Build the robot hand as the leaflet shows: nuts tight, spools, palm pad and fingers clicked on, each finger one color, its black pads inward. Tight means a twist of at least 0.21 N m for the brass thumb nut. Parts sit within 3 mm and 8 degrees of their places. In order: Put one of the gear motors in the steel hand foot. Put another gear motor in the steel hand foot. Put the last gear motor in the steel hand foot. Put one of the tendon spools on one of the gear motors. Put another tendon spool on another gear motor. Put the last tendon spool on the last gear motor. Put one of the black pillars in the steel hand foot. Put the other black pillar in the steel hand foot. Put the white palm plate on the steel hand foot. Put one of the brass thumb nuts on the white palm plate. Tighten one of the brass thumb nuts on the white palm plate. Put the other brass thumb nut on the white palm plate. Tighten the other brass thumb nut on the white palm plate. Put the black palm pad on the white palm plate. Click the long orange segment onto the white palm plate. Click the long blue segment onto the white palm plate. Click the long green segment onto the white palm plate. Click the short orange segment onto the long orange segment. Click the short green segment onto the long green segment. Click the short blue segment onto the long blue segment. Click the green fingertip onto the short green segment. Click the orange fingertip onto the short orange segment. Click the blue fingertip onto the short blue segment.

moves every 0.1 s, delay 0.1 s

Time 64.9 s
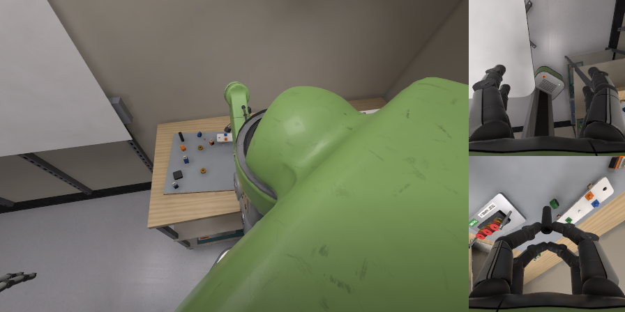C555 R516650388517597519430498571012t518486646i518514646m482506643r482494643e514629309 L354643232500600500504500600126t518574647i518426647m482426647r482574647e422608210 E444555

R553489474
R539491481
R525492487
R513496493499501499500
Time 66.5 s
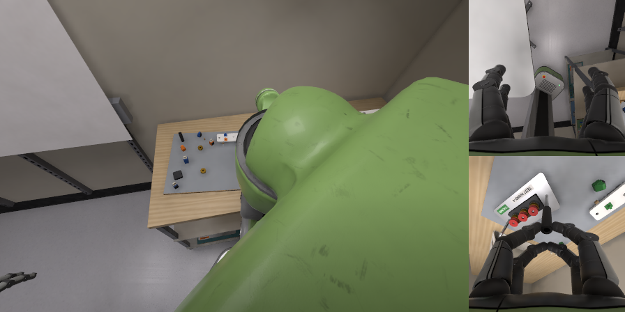C555 R538649377519596518431500572012t518486646i518514646m482506643r482494643e519629301 L353643232500600500504500600126t518574647i518426647m482426647r482574647e422608210 E444555

hold
hold
R500511499
R500523499e499510493
R501531499e499510488
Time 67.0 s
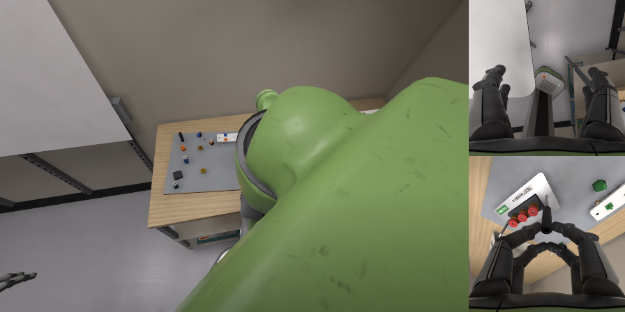C555 R538653377519596518431500572012t518486646i518514646m482506643r482494643e518632299 L353643232500600500504500600126t518574647i518426647m482426647r482574647e422608210 E444555

R501533499
R501530499
R500524499
R500518498
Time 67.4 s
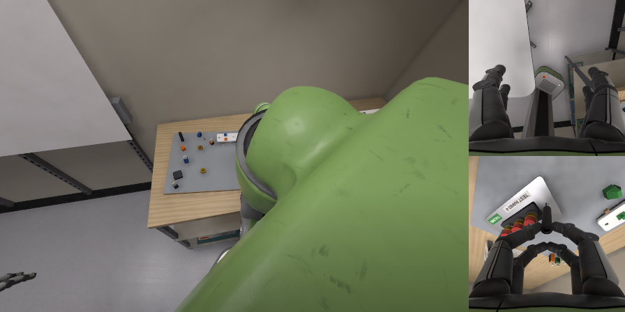C555 R538666377519597518431501572012t518486646i518515646m482506643r482494643e518636295 L354643232500600500504500600126t518574647i518426647m482426647r482574647e422608210 E444555

R501511499
R501505499
hold
hold
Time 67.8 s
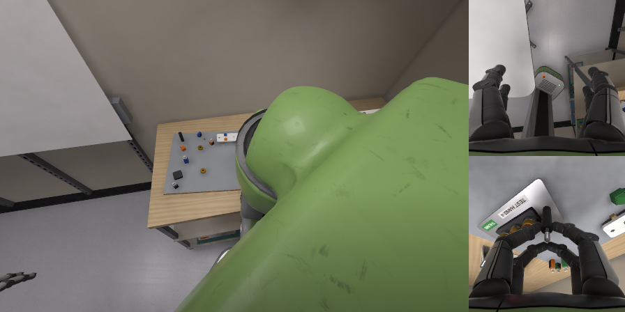C555 R538670377519596518431500572012t518486646i518515646m482506643r482494643e518637294 L354643232500600500504500600126t518574647i518426647m482426647r482574647e422608210 E444555

Rt500510496i500487495m500493497r500507497
R501497499t500503499i500496499m500498499r500502499
R501496499t500499500i500501500m500501500r500499500
R500495499t500499500i500501500m500501500r500499500
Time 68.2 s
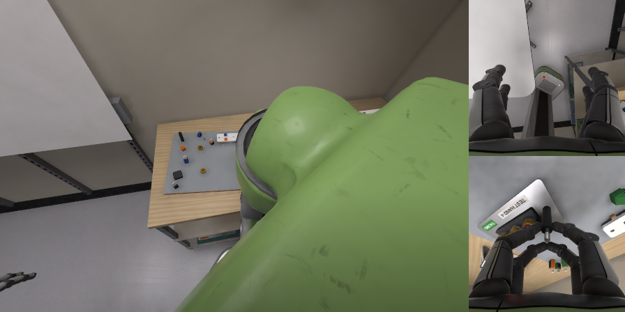C555 R538670377519596518431500572014t518486646i518516646m482506643r482494643e518636294 L353643232500600500504500600126t518574647i518426647m482426647r482574647e422608210 E444555

R500490499t500498500i500501500m500502500r500498500
R499483499t500498500i500502500m500502500r500498500
R491478502500498500500t500495500i500505500m500508501r500492501
R480476506501495499500t500489500i500511500m500516502r500484502
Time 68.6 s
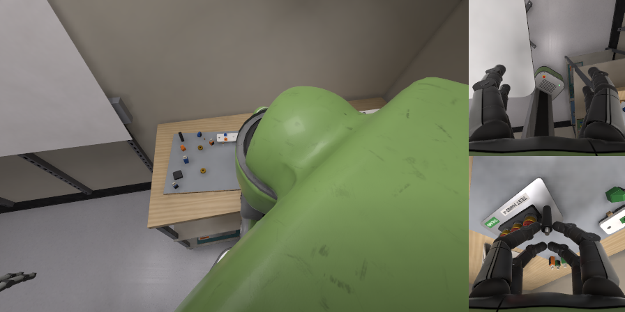C555 R537665378519596519430500572019t518483647i518518647m482509643r482491643e518635296 L353643232500600500504500600126t518574647i518426647m482426647r482574647e422608210 E444555

R461485513502491498500t500489500i500510500m500517503r500483503
R444496518502487498500m500513502r500487502
R434502521503485498500
R431505522503484499500
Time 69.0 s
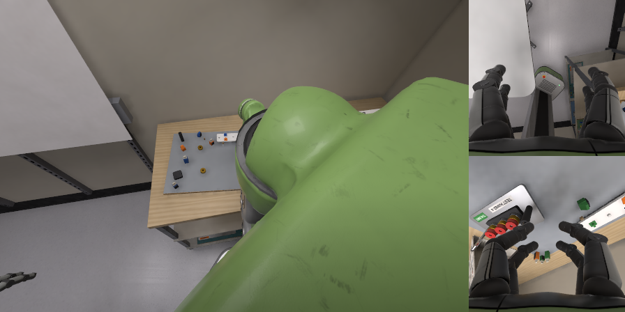C555 R518660384519595524420501561041t518471647i518528647m482526646r482474646e513634301 L353643232500600500504500600126t518574647i518426647m482426647r482574647e422608210 E444555

R430505522504484499500m500502500r500498500
R430504522504484499500
R431504521504484499500
R430504521504484500500
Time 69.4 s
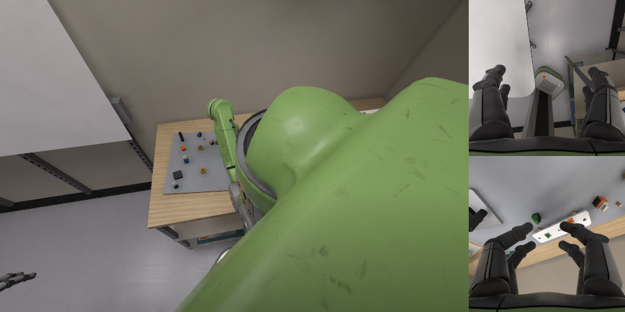C555 R488662394516593532409501541042t518471647i518529647m482529646r482471646e504632309 L354643232500600500504500600126t518574647i518426647m482426647r482574647e423608210 E444555

R430504521505483501500
R430503522505483501500
R430504521505484501500
R431504521505484501500
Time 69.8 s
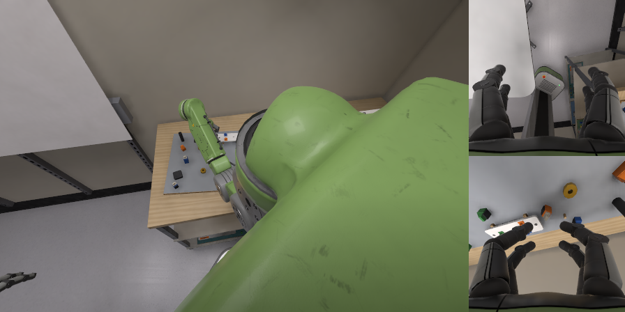C555 R458664403508591540402501518042t518471647i518529647m482529646r482471646e491628317 L354643232500600500504500600126t518574647i518426647m482426647r482574647e423608210 E444555

R433503520504484501500
R438503519504485501500
R454503514504488502500
R471503508503492502500
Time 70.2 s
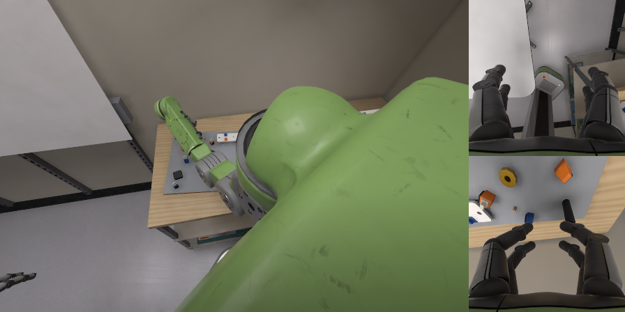C555 R430666412500589545400501497042t518471647i518529647m482529646r482471646e479619325 L354643232500600500504500600126t518574647i518426647m482426647r482574647e423608209 E444555

R487501503
R497500501
R501499500
hold
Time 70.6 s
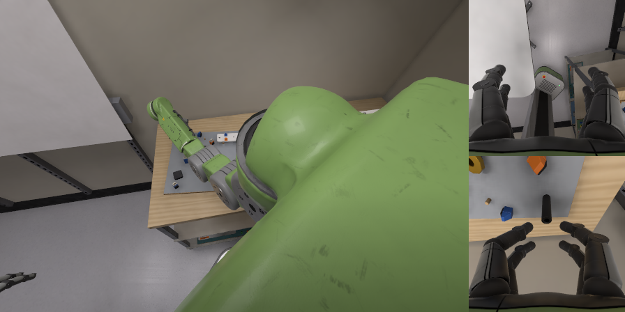C555 R424667413497588547400500492042t518471647i518529647m482529646r482471646e477617326 L354643232500600500504500600126t518574647i518426647m482426647r482574647e423608209 E444555

hold
hold
R501500500
hold
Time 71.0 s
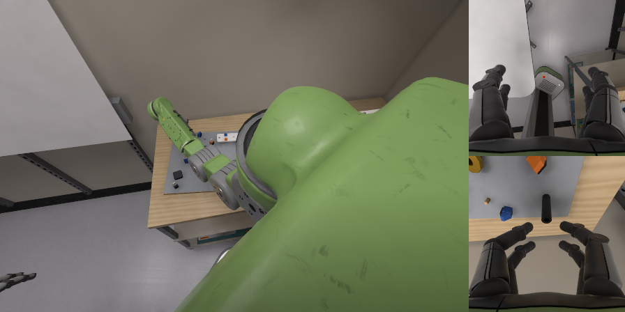C555 R424667414496588547400500492042t518471647i518529647m482529646r482471646e477617326 L354643232500600500504500600126t518574647i518426647m482426647r482574647e423608209 E444555

R501499500
hold
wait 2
R501506498t500505500i500494500m500495500r500505500
R501512498500499500500t500511500i500489500m500489500r500511500
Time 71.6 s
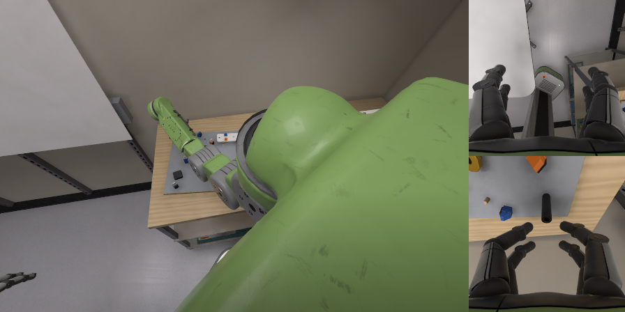C555 R424667414496588547400500492041t518471647i518528647m482529646r482471646e477617326 L354643232500600500504500600126t518574647i518426647m482426647r482574647e423608209 E444555

R501513498t500512500i500488500m500488500r500511500
R501508499t500512500i500488500m500488500r500511500
R501504499t500501500i500497500m500498500r500502500
Rt500505498i500492497m500493497r500508497
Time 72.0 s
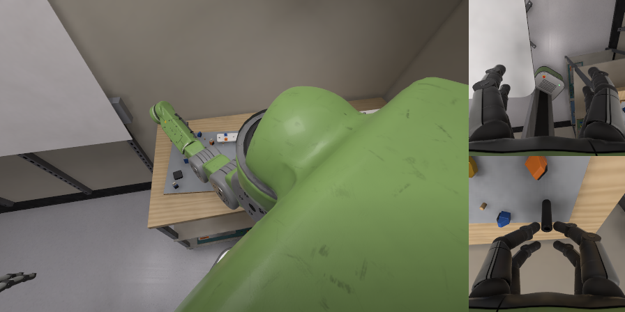C555 R424672414496588547400500491015t518485647i518516647m482516647r482484646e477618325 L354643232500600500504500600126t518574647i518426647m482426647r482574647e423608209 E444555

Rt500509496i500486494m500488495r500513495
R501500499t500513494i500483492m500484493r500516493
Rt500512495i500484493
Rt500513495i500483493m500492497r500507497
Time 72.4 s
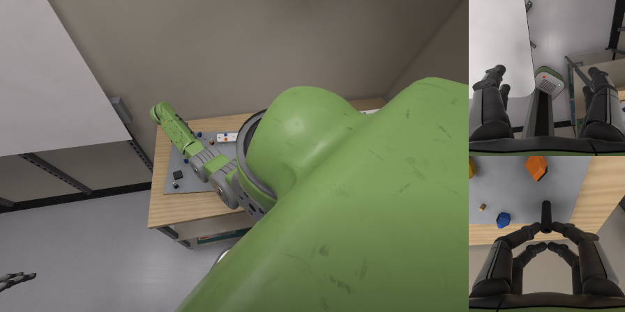C555 R424673414496588547400500491013t518485646i518514646m482506643r482494642e477618325 L354643232500600500504500600126t518574647i518426647m482426647r482574647e423608209 E444555

hold
hold
Rt500512495
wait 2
R501499498
hold
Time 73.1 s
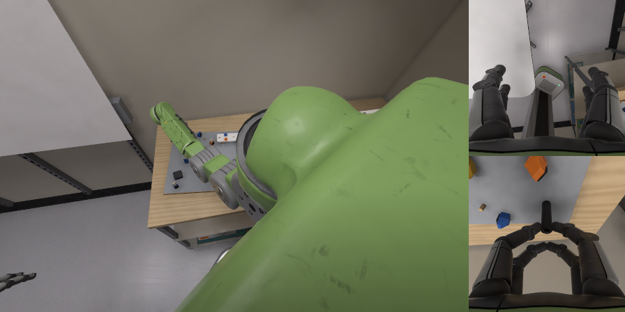C555 R424673413496588547400500491012t518486646i518514646m482505643r482494642e477618325 L354643232500600500504500600126t518574647i518426647m482426647r482574647e423608209 E444555

R501499499
hold
R501496500
R501480499
R502465500
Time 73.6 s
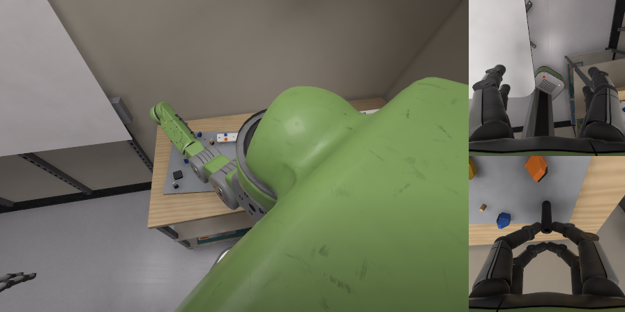C555 R425672413496588547400500491012t518486646i518514646m482505643r482494642e477618325 L354643232500600500504500600126t518574647i518426647m482426647r482574647e423608209 E444555

R504469504500501500500
R510483508500503500500
R523491508500505500500
R537492506500507500500
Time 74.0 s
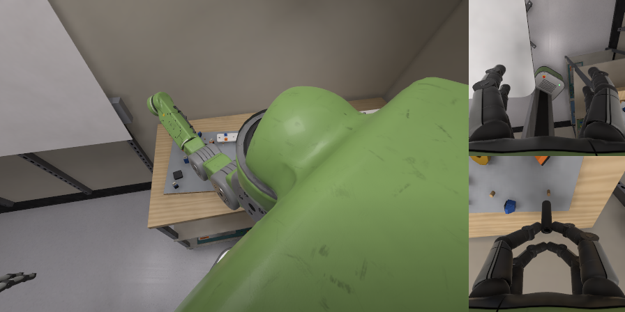C555 R428661416497588547400500494012t518486646i518514646m482505643r482494642e479617327 L354643232500600500504500600126t518574647i518426647m482426647r482574647e423608210 E444555

R550493501500508500500
R556492497500508500500
R560492494500509500500
R561493492500509499500
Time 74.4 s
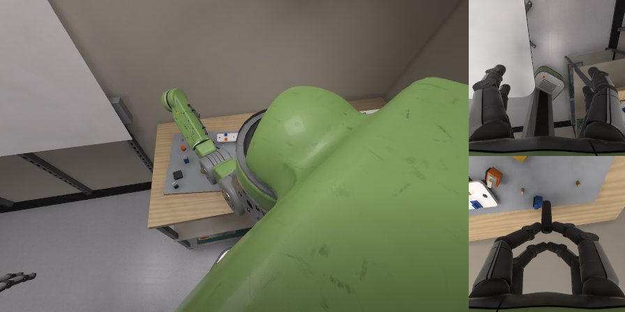C555 R449658416502588547400499505012t518486646i518514646m482505643r482494642e490624323 L354643231500600500504500600126t518574647i518426647m482426647r482574647e423608209 E444555

R563493491500509499500
R565493489500509499500
R567493487499509499500
R568493486499508499500
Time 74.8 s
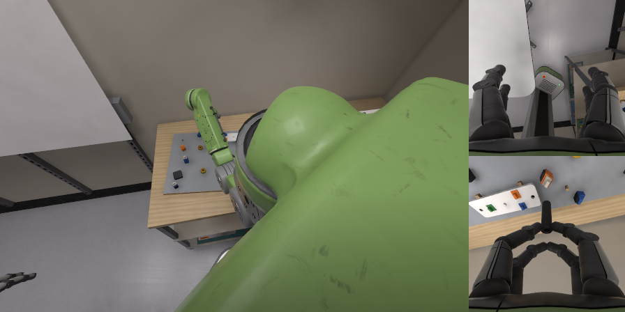C555 R476655412508588547402499518012t518486646i518514646m482505643r482494642e501629317 L354643232500600500504500600126t518574647i518426647m482426647r482574647e423608209 E444555

R570493484500508500500
R571493482500509499500
R571493479500509499500
R571493477499509499500
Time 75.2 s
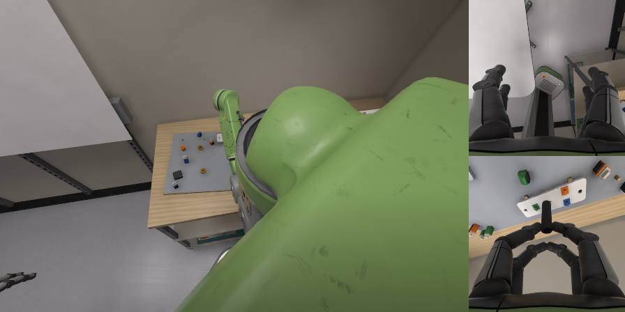C555 R505652406513588545404499529012t518486646i518514646m482505643r482494642e511633309 L354643232500600500504500600126t518574647i518426647m482426647r482574647e422608210 E444555

R572493475499509499500
R572493474500509499500
R571493471500509499500
R569493468499509499500
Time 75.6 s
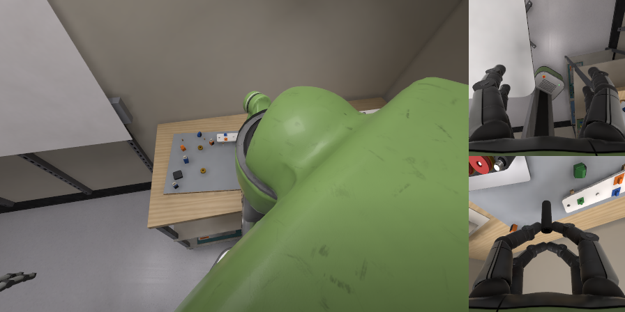C555 R536650395519588543409499541012t518486646i518514646m482505643r482494642e519634302 L354643232500600500504500600126t518574647i518426647m482426647r482574647e422608210 E444555

R566493465499509499500
R563493462500509499500
R558493460500509499500
R549493459499508499500
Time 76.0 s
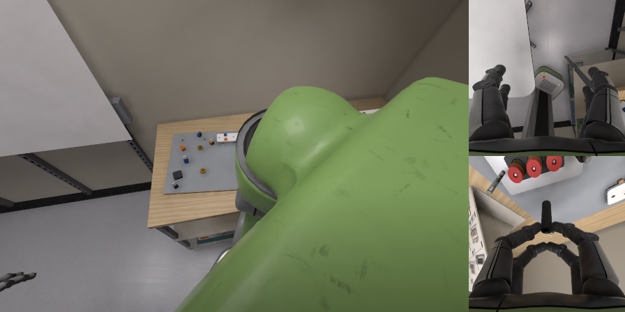C555 R560647382523588541414499551012t518486646i518514646m482505643r482494642e523634297 L353643232500600500504500600126t518574647i518426647m482426647r482574647e422608210 E444555

R532493464499506499500
R517493472499504499500
R507496484
R502499494500501500500
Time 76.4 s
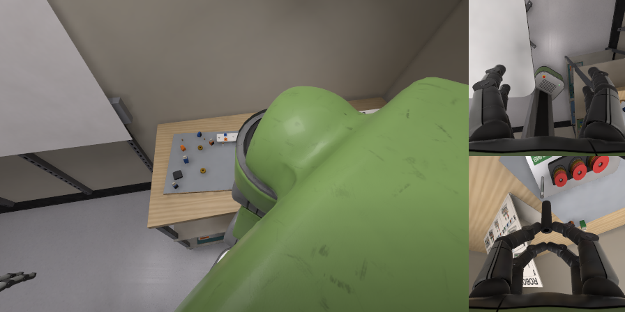C555 R574644368527588539419500558012t518486646i518514646m482505643r482494642e524634292 L353643232500600500504500600126t518574647i518426647m482426647r482574647e422608210 E444555

hold
R501500499
hold
R501504498
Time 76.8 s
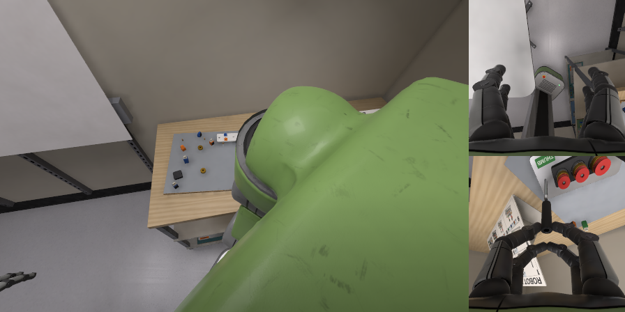C555 R575644367527588538419500559012t518486646i518514646m482505643r482494642e524634291 L353643232500600500504500600126t518574647i518426647m482426647r482574647e422608210 E444555

R501508498
R501508498
R500506499
R500505499
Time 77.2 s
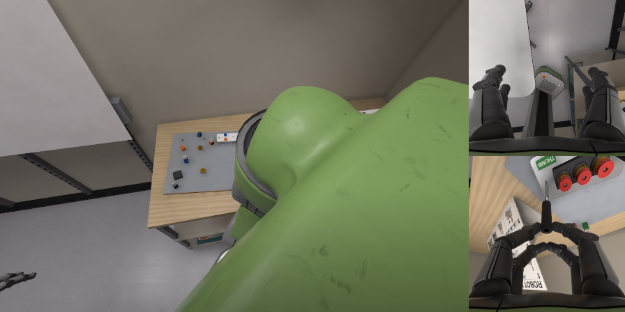C555 R575647366527588538419500559012t518486646i518514646m482505643r482494642e523635290 L353643232500600500504500600126t518574647i518426647m482426647r482574647e422608210 E444555

R501505499
hold
hold
hold
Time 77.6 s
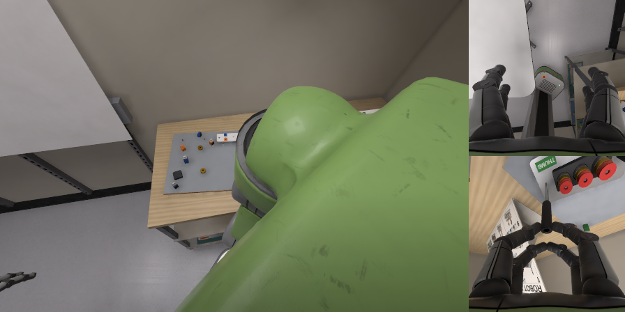C555 R575649366527588538419500559012t518486646i518514646m482505643r482494642e522636289 L353643232500600500504500600126t518574647i518426647m482426647r482574647e422608210 E444555

R500511499
R500523499
R501530499
R501532499
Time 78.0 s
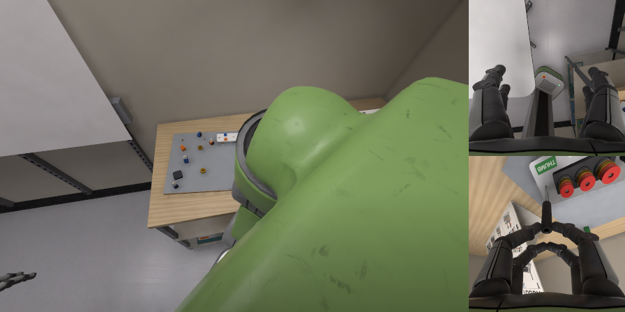C555 R575655366527588538419500559012t518486646i518514646m482505643r482494642e520638286 L353643232500600500504500600126t518574647i518426647m482426647r482574647e422608210 E444555

R501530499
R500525499
R501518498
R501512498
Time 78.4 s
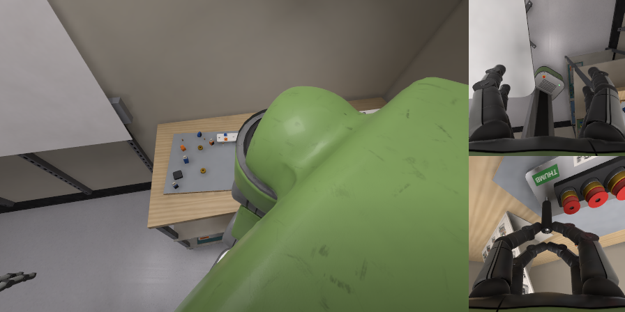C555 R575667366527588538419500559012t518486646i518514646m482505643r482494642e518640283 L353643232500600500504500600126t518574647i518426647m482426647r482574647e422608210 E444555

R500507498
hold
hold
R501499499t500509497i500486495m500495498r500506498
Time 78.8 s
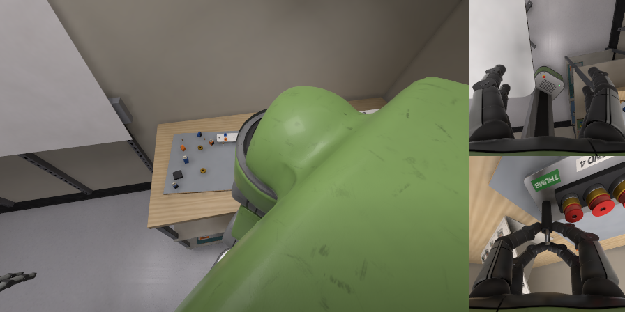C555 R575670366527588538419500559012t518486646i518515646m482506643r482494642e518640282 L353643232500600500504500600126t518574647i518426647m482426647r482574647e422608210 E444555

R501497499t500503499i500495498m500498499r500502499
R501496499t500499500i500501500m500501500r500499500
R501495499t500499500i500501500m500501500
R501490499t500498500i500501500m500502500r500498500
R499484500t500498500i500502500m500502500r500498500
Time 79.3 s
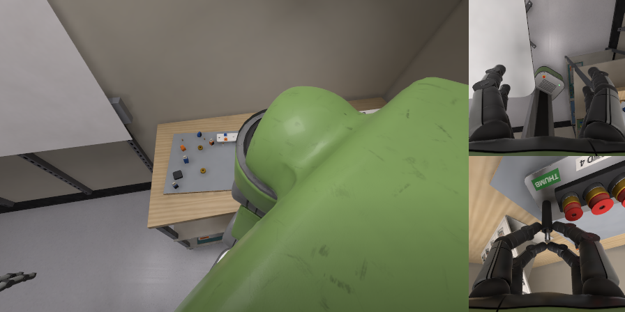C555 R575668366527588538419500559016t518484646i518517647m482507643r482492643e518640283 L353643232500600500504500600126t518574647i518426647m482426647r482574647e422608210 E444555

R493479504499502501500t500494500i500505500m500508501r500493501
R484477510497505502500t500489500i500511500m500516503r500485503
R469482521495510504500t500484500i500515500m500522503r500479503
R456490530494515506500t500483500i500518500m500523502r500477502
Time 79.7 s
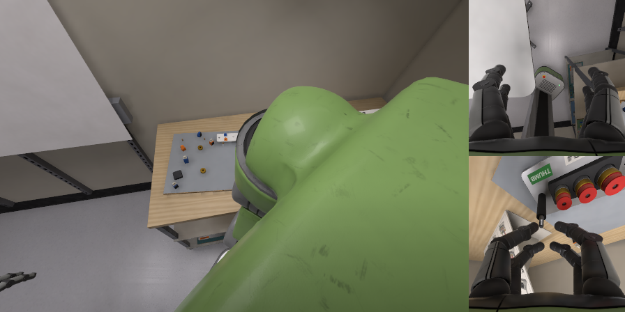C555 R570659369528590534422500563033t518475646i518524647m482518645r482482645e521638289 L353643232500600500504500600126t518574647i518426647m482426647r482574647e422608210 E444555

R449499535493517507500t500482500i500518500m500522501r500478501
R446506536493517508500t500482500i500519499m500521500r500479500
R445507536494518509500i500513500m500515500r500485500
R446506535495518509500
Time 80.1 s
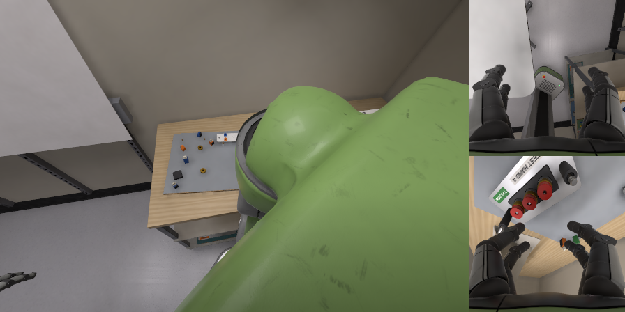C555 R551660382526594520438501579073t518455647i518544647m482542647r482458647e521634302 L353643232500600500504500600126t518574647i518426647m482426647r482574647e422608210 E444555

R446508534496517510500
R446513533496517510500
R446516533497517510500
R446518533498517511500
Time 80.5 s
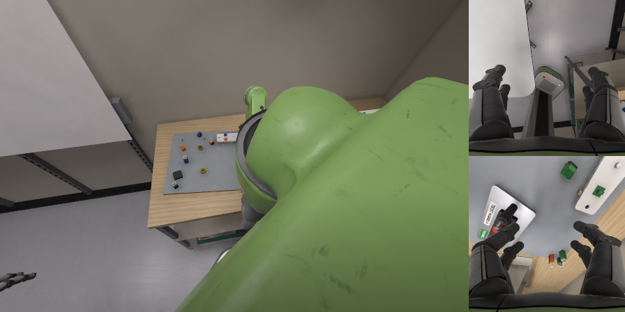C555 R524665398516599505464501593086t518449646i518551647m482550647r482450646e514627324 L354643232500600500504500600126t518574647i518426647m482426647r482574647e422608210 E444555

R447518532499517511500
R451517529499516510500
R463517522500512508500
R477516513502508506500
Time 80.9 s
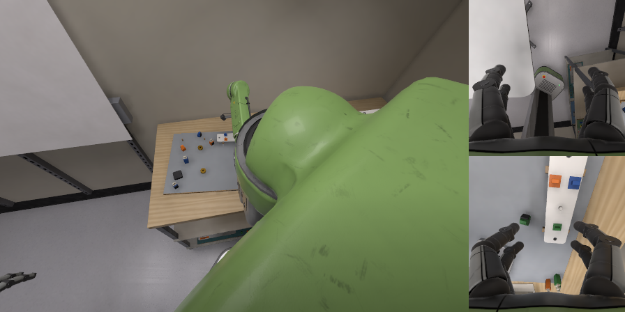C555 R503672410505600499486502599086t518449646i518551647m482551647r482450646e509622335 L354643232500600500504500600126t518574647i518426647m482426647r482574647e423608209 E444555

R490510505502504504500
hold
R502499499
R501499499
